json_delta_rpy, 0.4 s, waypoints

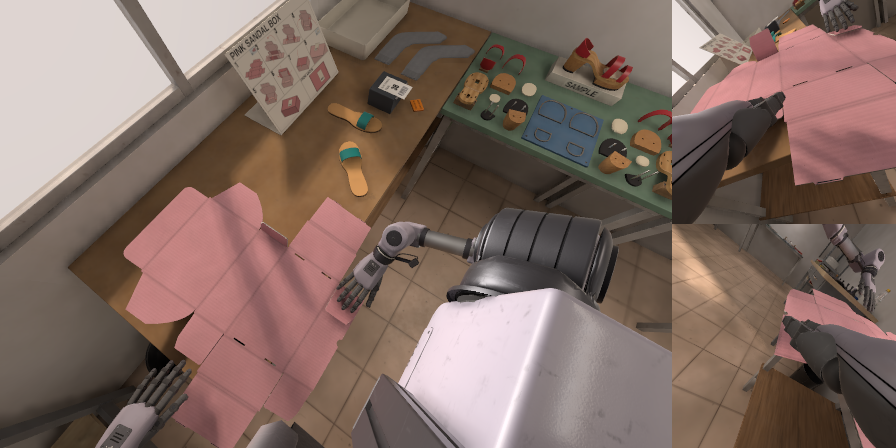R 167 -185 777, 2 15 -99, 11 98 15, 29, tips 55 104 74, 30 143 97, 5 153 101, -20 146 96, -44 122 85. L 412 352 881, 2 -6 -100, -26 96 -7, 29, tips 55 -104 74, 30 -143 97, 5 -153 102, -20 -145 97, -44 -122 85. Base. Camera 191 -46 1590, 20 -30 -93, -83 -56 0

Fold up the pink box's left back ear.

{"right": {"position": {"x": -0.6, "y": -0.5, "z": -1.7}, "rotation": {"roll": -0.7, "pitch": 0.4, "yaw": 0.0}, "index": {"index_x": -0.1, "index_y": 0.0, "index_z": 0.0}, "middle": {"middle_x": 0.0, "middle_y": 0.2, "middle_z": 0.9}, "ring": {"ring_x": 1.0, "ring_y": -3.9, "ring_z": 4.9}, "little": {"little_x": -0.2, "little_y": -0.3, "little_z": -0.2}}, "left": {"position": {"x": 32.9, "y": 25.8, "z": -41.6}, "rotation": {"roll": -3.6, "pitch": -1.0, "yaw": -1.1}, "thumb": {"thumb_x": 0.1, "thumb_y": 0.0, "thumb_z": 0.0}, "middle": {"middle_x": 0.0, "middle_y": 0.4, "middle_z": 0.1}, "ring": {"ring_x": -0.3, "ring_y": 0.0, "ring_z": 0.0}, "little": {"little_x": -0.1, "little_y": 0.5, "little_z": -0.4}}}
